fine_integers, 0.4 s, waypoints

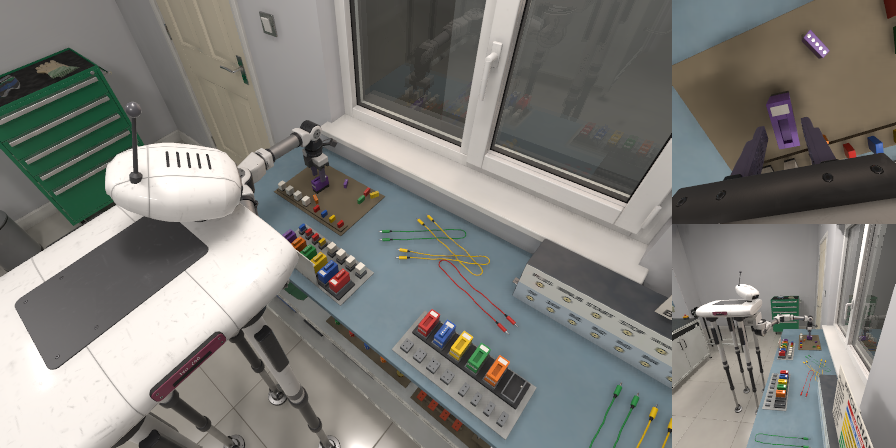R 767 360 81, 1 0 -100, -14 -99 -1, 44. Base. Camera 6 -587 1127, 43 51 -75, 67 -73 -10
76666,35988,8143,-31283,2220,-128,4438,0,0,0

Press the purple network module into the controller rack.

76682,35969,5321,-31305,2088,-125,4438,1,13,0
